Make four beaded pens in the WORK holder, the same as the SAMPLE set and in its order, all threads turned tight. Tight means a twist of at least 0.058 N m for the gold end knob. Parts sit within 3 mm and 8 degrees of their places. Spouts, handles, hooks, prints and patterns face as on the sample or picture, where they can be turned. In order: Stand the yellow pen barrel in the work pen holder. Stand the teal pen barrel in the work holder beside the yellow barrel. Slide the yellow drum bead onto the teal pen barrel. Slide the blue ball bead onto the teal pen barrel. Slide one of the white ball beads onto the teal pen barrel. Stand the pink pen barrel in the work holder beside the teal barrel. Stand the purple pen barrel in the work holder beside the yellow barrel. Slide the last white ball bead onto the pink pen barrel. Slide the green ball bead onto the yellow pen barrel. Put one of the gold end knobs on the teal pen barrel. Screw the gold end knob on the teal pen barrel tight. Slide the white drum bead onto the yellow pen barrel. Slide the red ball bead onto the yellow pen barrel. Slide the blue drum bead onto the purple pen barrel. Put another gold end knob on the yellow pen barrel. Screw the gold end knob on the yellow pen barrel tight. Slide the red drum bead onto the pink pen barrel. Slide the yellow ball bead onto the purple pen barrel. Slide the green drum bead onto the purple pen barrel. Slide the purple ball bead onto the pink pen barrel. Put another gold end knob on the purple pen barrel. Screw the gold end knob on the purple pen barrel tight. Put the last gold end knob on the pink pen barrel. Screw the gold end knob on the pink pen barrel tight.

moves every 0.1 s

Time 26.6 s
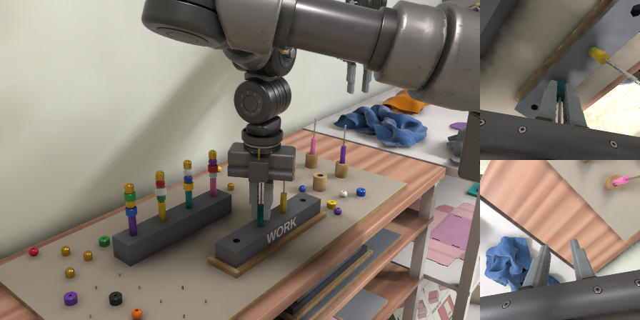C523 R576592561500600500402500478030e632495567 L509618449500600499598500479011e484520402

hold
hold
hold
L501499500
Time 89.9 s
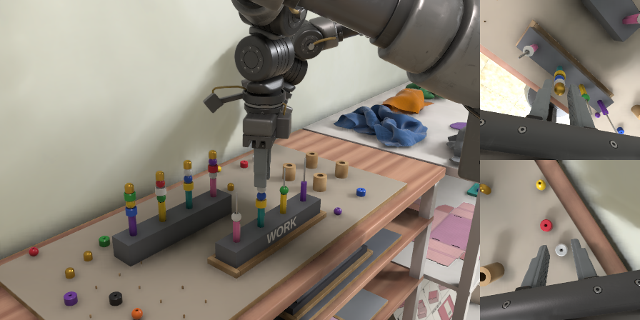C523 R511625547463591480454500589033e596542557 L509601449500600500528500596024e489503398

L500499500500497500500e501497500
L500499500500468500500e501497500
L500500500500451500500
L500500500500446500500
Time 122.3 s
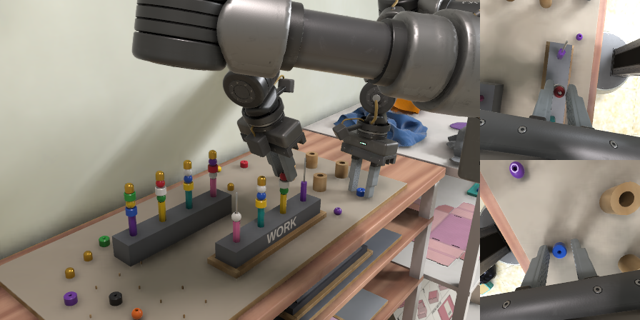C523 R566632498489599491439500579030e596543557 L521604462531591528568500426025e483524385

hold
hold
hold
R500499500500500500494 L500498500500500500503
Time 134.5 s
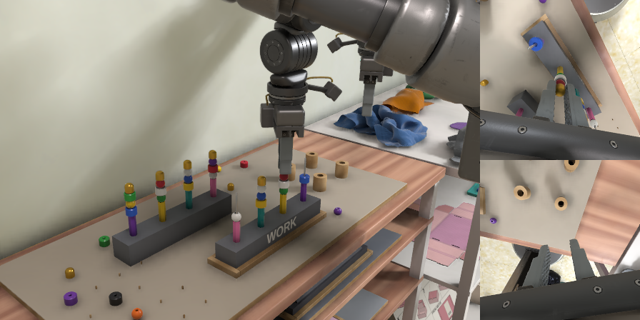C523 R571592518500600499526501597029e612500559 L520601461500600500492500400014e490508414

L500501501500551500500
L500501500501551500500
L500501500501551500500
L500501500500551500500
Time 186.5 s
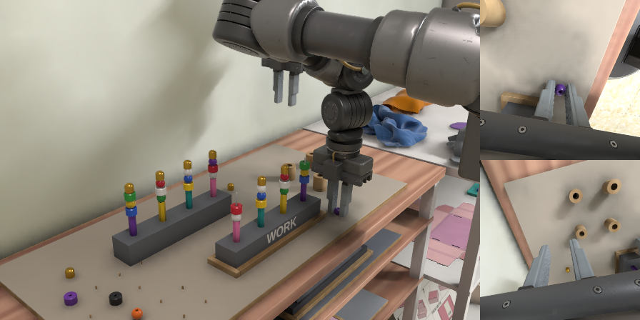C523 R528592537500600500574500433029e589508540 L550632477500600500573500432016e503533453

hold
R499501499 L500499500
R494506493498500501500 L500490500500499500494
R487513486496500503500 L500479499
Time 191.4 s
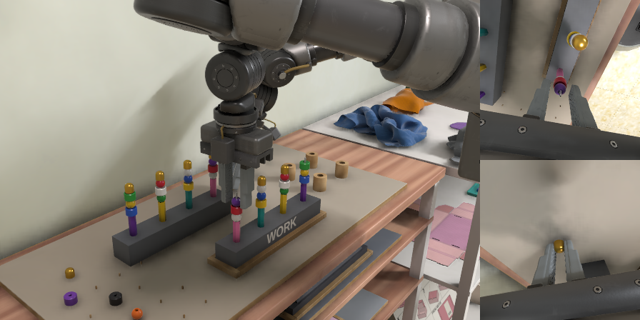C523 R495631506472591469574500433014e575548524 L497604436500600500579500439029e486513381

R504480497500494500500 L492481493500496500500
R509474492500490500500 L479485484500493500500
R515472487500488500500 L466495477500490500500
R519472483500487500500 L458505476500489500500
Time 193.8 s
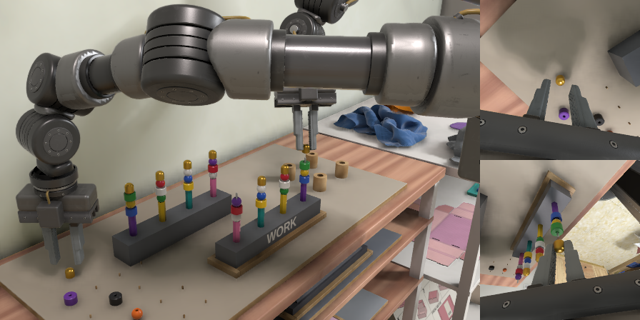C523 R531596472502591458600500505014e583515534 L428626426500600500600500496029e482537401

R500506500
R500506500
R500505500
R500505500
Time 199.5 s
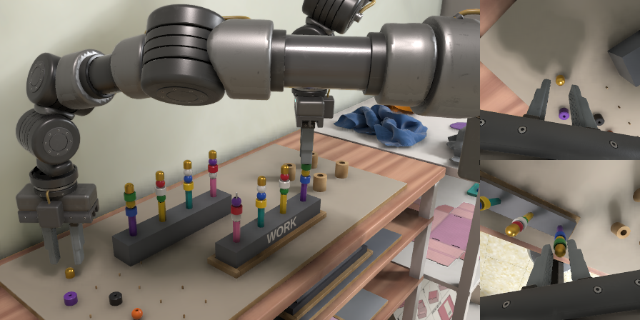C523 R531601473500600500498500600023e576508510 L428626426500600500600500496029e482537401

R501500500500445500500e500500500
R501500500500446501500e500500501
R500500500500446501500e500499499
R500500500500445500500e501498500
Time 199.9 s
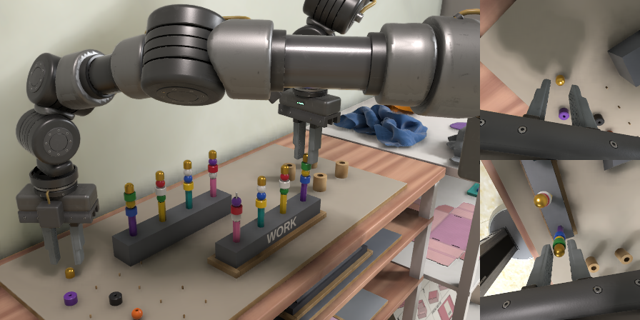C523 R531601473500600500426500568023e576508510 L428626426500600500600500496029e482537401

R500500500500445500500e500501501
R500500500500446500500e500501501
R500500501500446500500e500501501
R501499500500445500500e500500501
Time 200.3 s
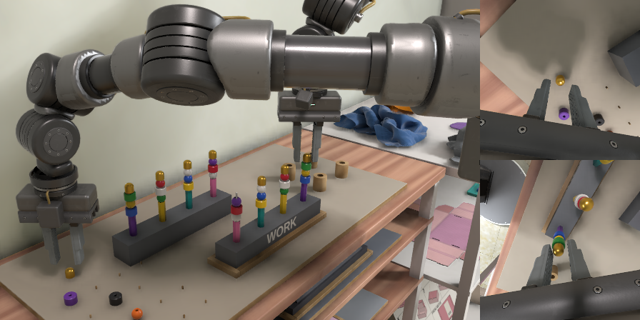C523 R531601473500600500400500493023e576508510 L428626426500600500600500496029e482537401

R501499500500446500500e500499500
R500500500500445500500e500500500
R500500500500448500500
R500500500500468500500
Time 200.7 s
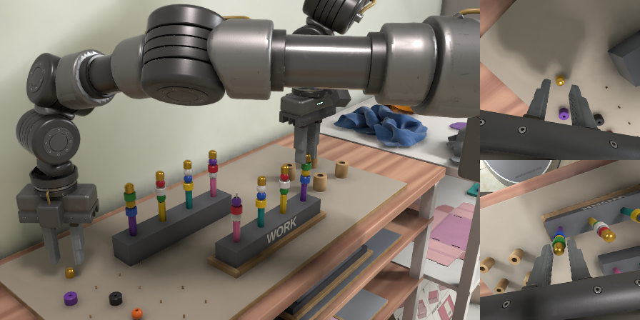C523 R531601473500600500432500427023e576507509 L428626426500600500600500496029e482537401

R501500500500488500500
R501500500
hold
hold
hold
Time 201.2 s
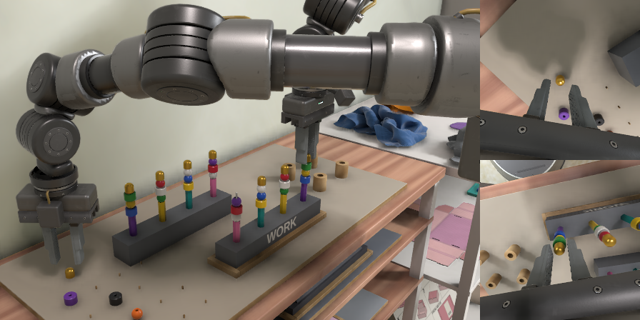C523 R531601473500600500435500424023e577506509 L428626426500600500600500496029e482537401

R500500500500503500486e499505503
R499500500500508500500e498508504
R499499500500518500500
R500499500500529500500
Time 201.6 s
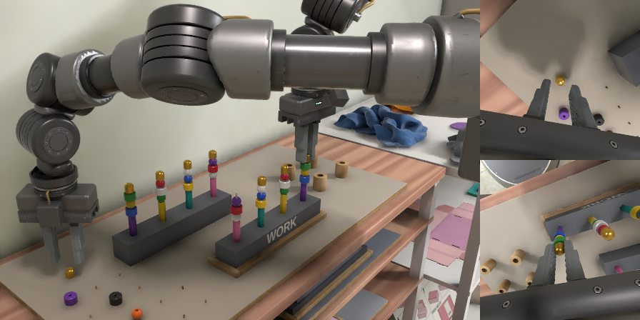C523 R531601473500600500422500438014e576509510 L428626426500600500600500496029e482537401

R500500500500541500500
R500500500500550500494
R501500500500553500500
R500500500500555500500e499503501
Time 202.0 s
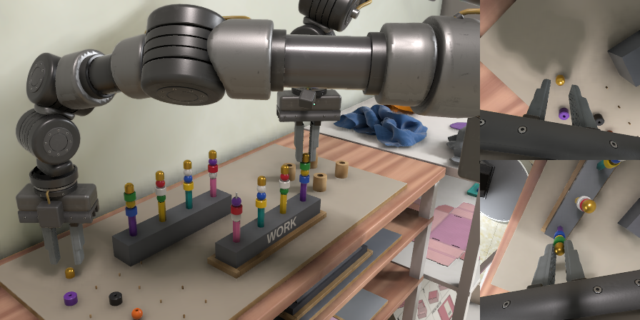C523 R531601473500600499400500506014e575514513 L428626426500600500600500496029e482537401

R500500500500555500500e500498498
R501500500501555500500e500498497
R501500500501554500500e500499498
R500500500500554500500e500500500
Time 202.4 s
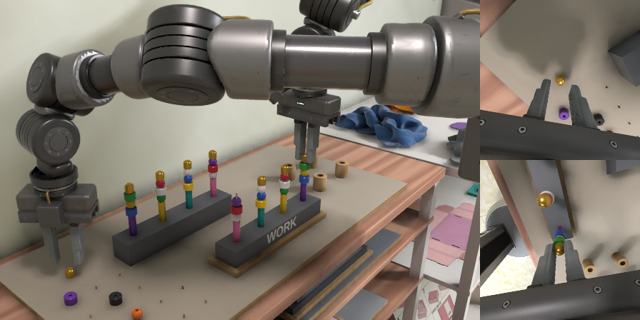C523 R531601473500600500436500577014e575513512 L428626426500600500600500496029e482537401

R500500500500555500500e501499501
R501500500500555500500e500500500
R501500500500555500500e500500500
R500500500500555499500e500499498
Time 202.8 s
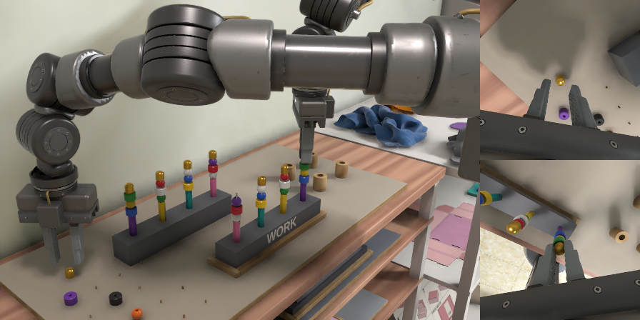C523 R531601473500600500511500599014e575513512 L428626426500600500600500496029e482537401

R500499500500555499500e500500499
R501499500500555500500e500500501
R501500500500556500500e500501502
R501500500500556500500e501499501
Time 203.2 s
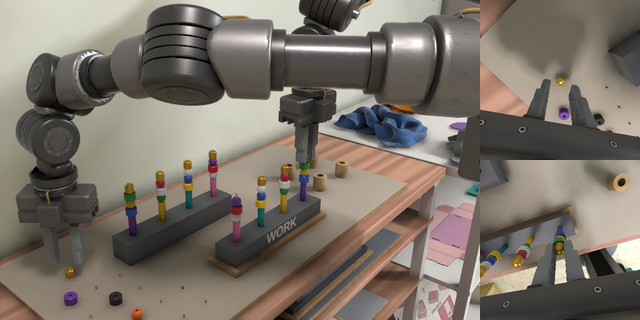C523 R531601473500600500580500559014e575513512 L428626426500600500600500496029e482537401

R500500500500555500500e500500499
R500500500500555499500e500500499
R500499500499555499500e500499500
R501499500500554500500e500501501
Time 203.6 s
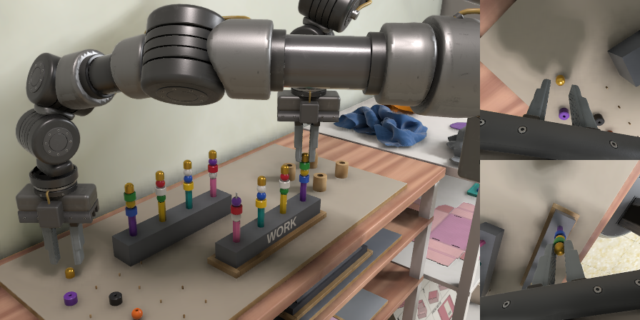C523 R531601473500600500598500482014e575513512 L428626426500600500600500496029e482537401

R501500500500554500500e501499501
R501500500500555500500e500499499
R501500500500555500500e500499500
R500500500500555500500e500502501
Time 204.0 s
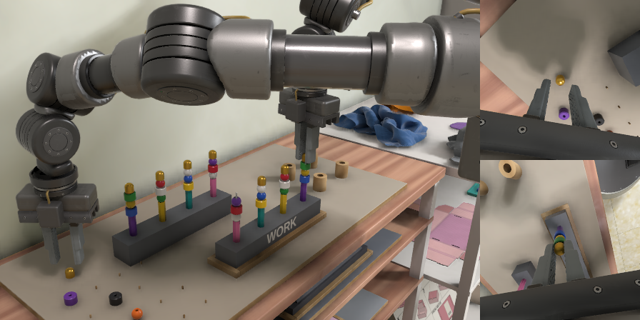C523 R531601473500600500555501417014e575513512 L428626426500600500600500496029e482537401

R500500500499555500500e500502502
R500499500499552500510
R501499500500537500509
R500500500500516500500
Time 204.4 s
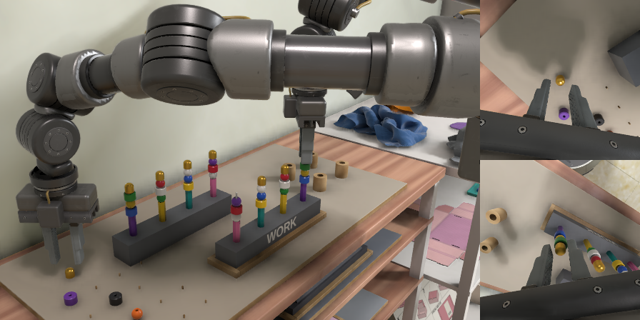C523 R531601473500600500495500400023e575515513 L428626426500600500600500496029e482537401

R500500500500485500500
R500500500500459500500e503487496
R501500500500447500500
R501499500500445500500
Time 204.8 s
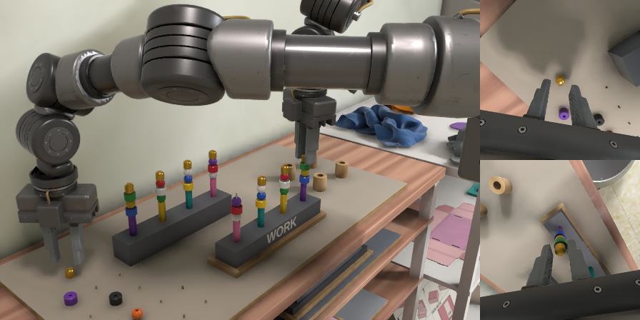C523 R531601473500600500551500414023e575511511 L428626426500600500600500496029e482537401

R500499500500446500500
R500500500500445500500e502493497
R500500500500445500500e501498500
R501500500500446500500
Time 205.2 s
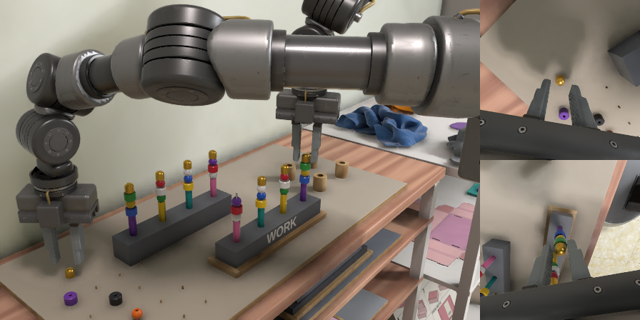C523 R531601473500600500597500478023e576508510 L428626426500600500600500496029e482537401

R500500501500446500500e500500500
R500499500500446500500e500501501
R500499500500446500500e500501502
R501500500500444500500e500502502
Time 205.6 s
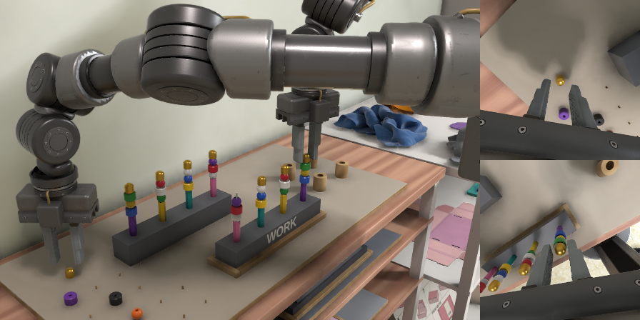C523 R531601473500600500583500555023e576508510 L428626426500600500600500496029e482537401

R500500500500445500500
R500500500500446500500e500500500
R500500500500446500500e500502503
R500500500499446500500e501500503
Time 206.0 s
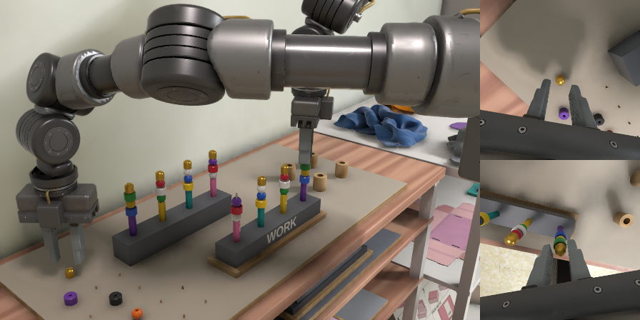C523 R531601473500600500518500598023e576509510 L428626426500600500600500496029e482537401

R500500501500446500500e501500501
R501500500500445501500e501498501
R501500499500445500500e500499500
R500499500500445500500e499502501
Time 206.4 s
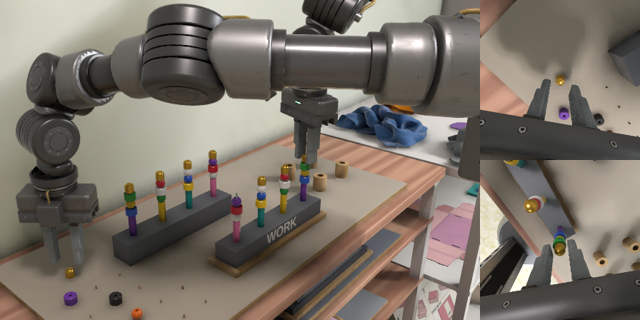C523 R531601473500600500441500581023e576508510 L428625426500600500600500496029e482537401

R500500500500445500500e500501501
R500500501500445500500e501500501
R500500500500445500500e500501500
R501500500500445500500
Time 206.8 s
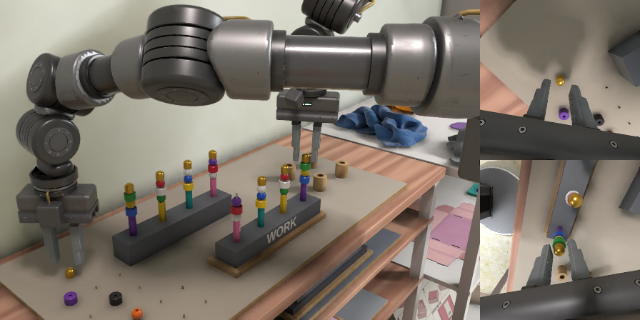C523 R531601473500600500401500512023e576509510 L428626426500600500600500496029e482537401

R501500500500445500500e500499500
R500499500500445500500e500501501
R500499500500445500500e500501501
R500500500500450500500e500500500
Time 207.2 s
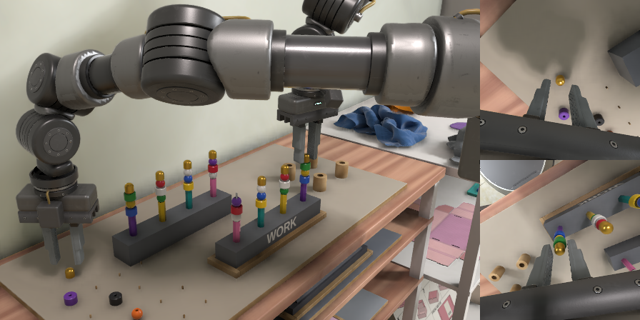C523 R531601473500600500423500437023e576508510 L428626426500600500600500496029e482537401

R500500500500468500500
R500500500500488500500
hold
hold
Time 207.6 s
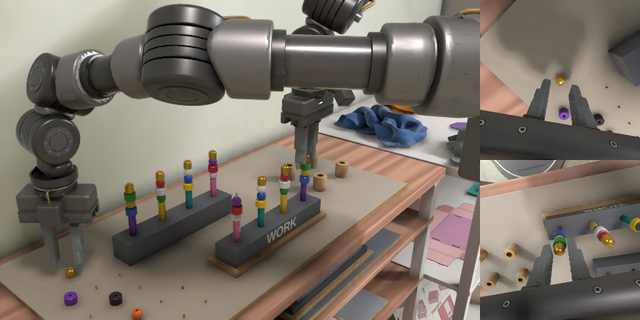C523 R531601473500600500436500423023e576508509 L428626426500600500600500496029e482537401

R501500501500503500486
R501500501500508500500
R501500501500518500500
R501500500500529500500
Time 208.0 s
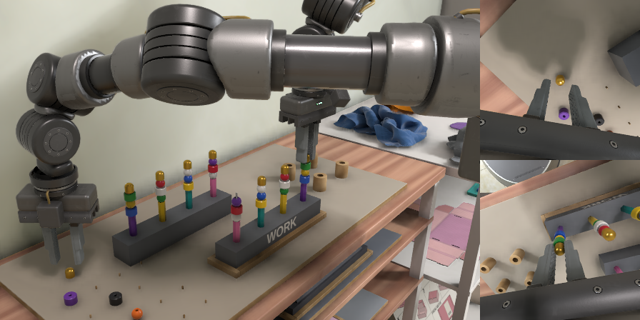C523 R531601473500600500422500437014e576509510 L428626426500600500600500496029e482537401

R500500500500541500500
R500500500500550500500
R500500500500554500494e499508504
R500500500500555500500e500503502
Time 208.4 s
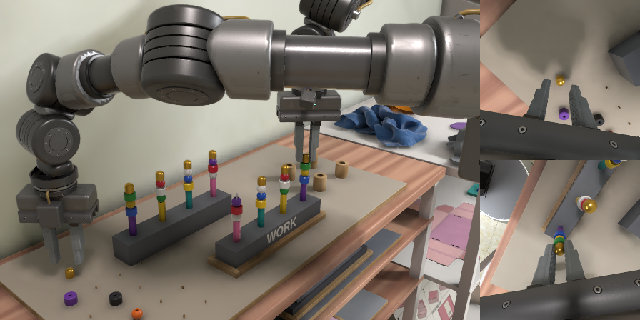C523 R531601473500600500400500505014e575513512 L428626426500600500600500496029e482537401

R501500500500555500500e500500501
R501500500500555500500e500500501
R500500501500555500500e500501501
R500500501500555499500e500500499
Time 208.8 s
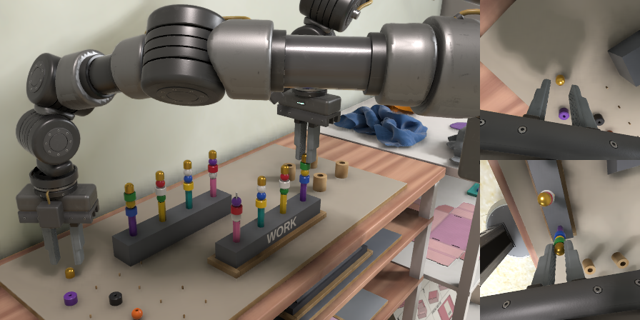C523 R531601473500600499435500576014e575513513 L428626426500600500600500496029e482537401

R500500500500555499500e499501498
R501500500501555500500e500499499
R501499500501554500500e500499499
R501499501500555500500e500499499
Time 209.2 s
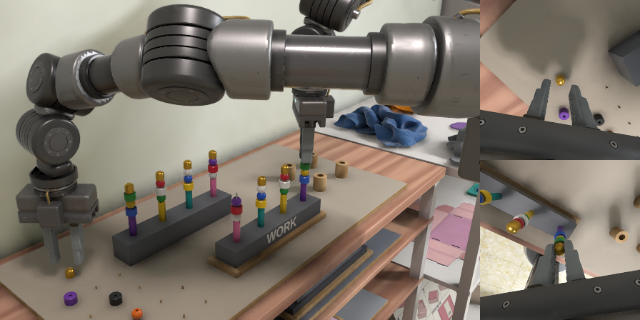C523 R531601473500600500511500599014e575513513 L428626426500600500600500496029e482537401

R500500501500555500500e500499499
R500500501500555499500e500500500
R501500500501555499500e500499498
R501500500501555499500
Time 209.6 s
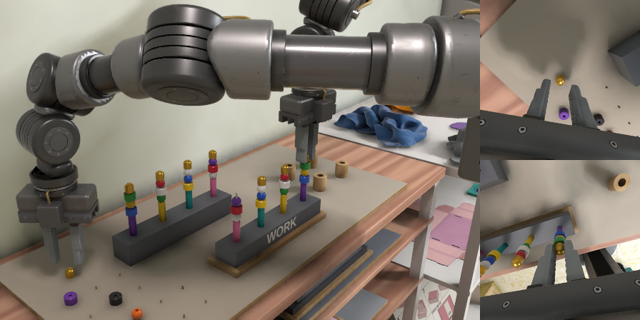C523 R531601473500600500580500560014e575513513 L428626426500600500600500496029e482537401

R501500500501555500500e500500499
R501500501500555500500e500498499
R501499501500555499500e500498499
R500499500500555499500e500499498
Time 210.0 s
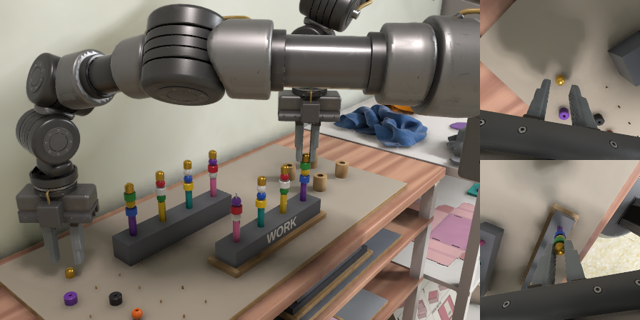C523 R531601473500600500598500482014e575513513 L428626426500600500600500496029e482537401

R500500500500555499500e500499498
R501500500500554500500e500499499
R501500500500555500500e500500500
R501500500500555499500e500500500
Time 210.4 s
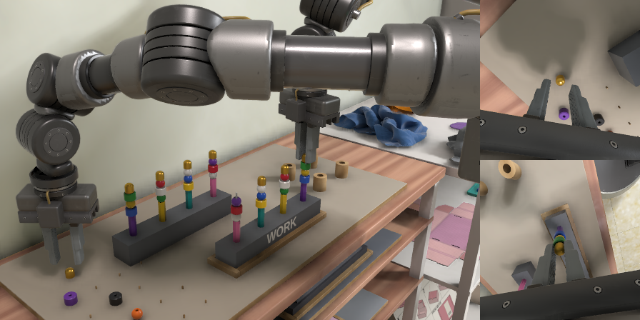C523 R531601473500600500555500417014e575513512 L428626426500600500600500496029e482537401

R500500501500555499500
R500500500500552500510e499502500
R501499500500537500509
R501499500
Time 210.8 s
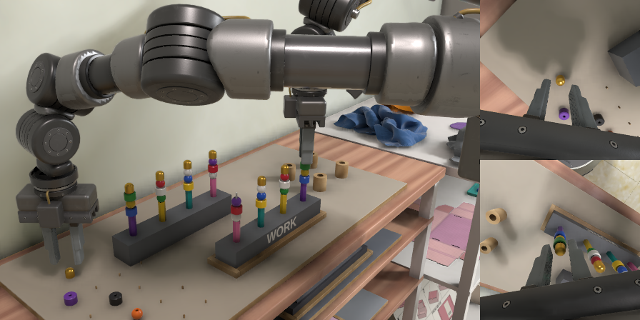C523 R531601473500600500495500400024e575514513 L428626426500600500600500496029e482537401

R500500500500486500500e501495497
R500500500500460500500
R501499500500447500500
R501500500500446500500e504485493
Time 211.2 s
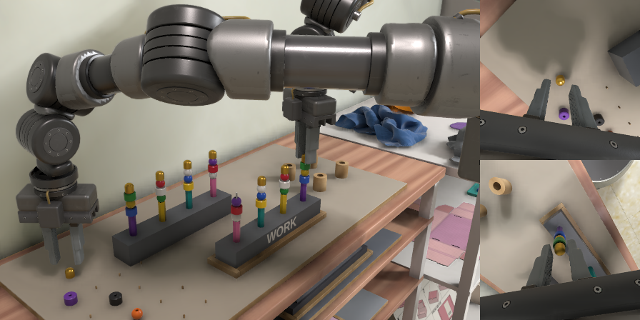C523 R531601473500600500550500414023e576511511 L428626426500600500600500496029e482537401

R500500501500445500500e502492496
R500499501500445500500
R500500500500446501500e501498501
R501500500500446501500e500501502
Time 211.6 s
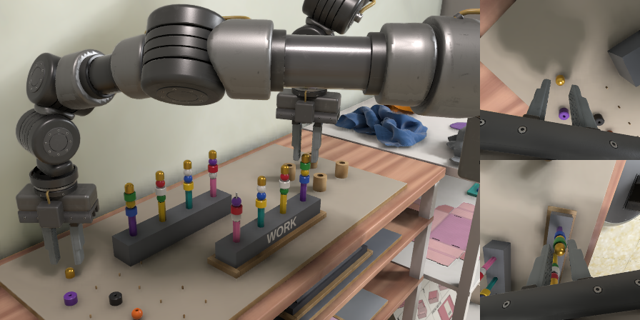C523 R531601473500600500597500477023e576508510 L428626426500600500600500496029e482537401

R500500500500445500500e500502501
R500500500500445500500e500501500
R500500500500445500500e500501501
R500499500500445500500
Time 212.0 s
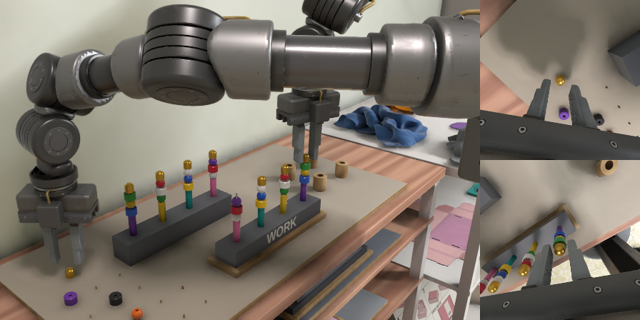C523 R531601473500600500584500554023e576508510 L428626426500600500600500496029e482537401

R500500500500445500500e500500501
R501500500500446500500
R500500501499446500500e500501502
R500500501500446500500e500502502
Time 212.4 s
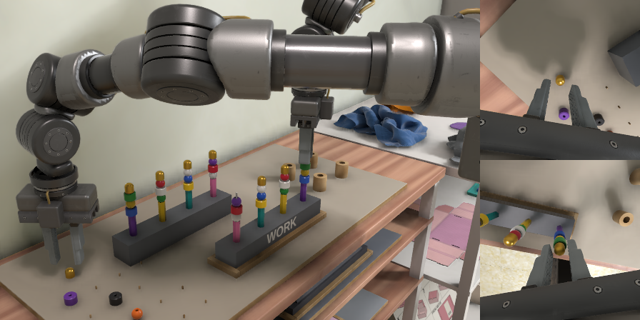C523 R531601473500600500519500598023e576508510 L428626426500600500600500496029e482537401

R500500500500445501500e500502502
R501500500500446501500e500501501
R501499500500445500500e500501501
R500499500500446500500
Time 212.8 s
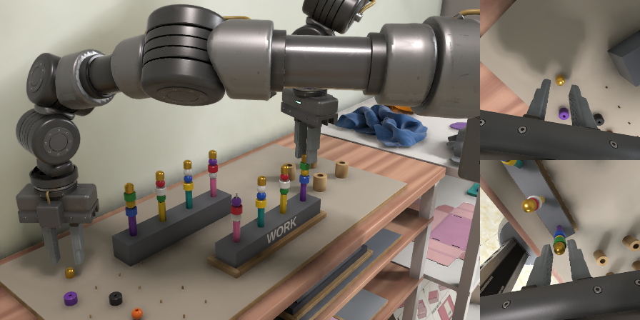C523 R531601473500600500442500581023e576508510 L428626426500600500600500496029e482537401

R500500500499445500500e500500500
R500500500500446500500e500501501
R500500500500445500500e500501501
R500500500500445500500e500500500
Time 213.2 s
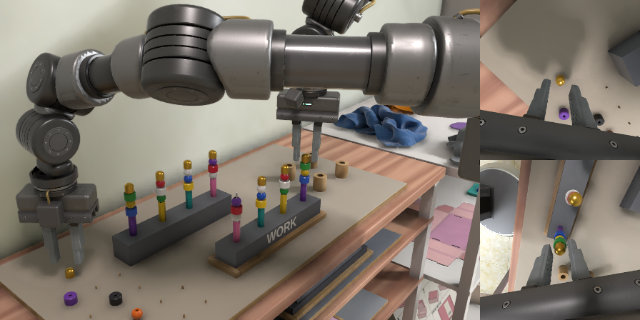C523 R531601473500600500401500514023e576508510 L428626426500600500600500496029e482537401

R501500500500446500500e500501501
R501500500500445500500e500501501
R500500500500446500500e501498500
R500500500500450500500e501498500
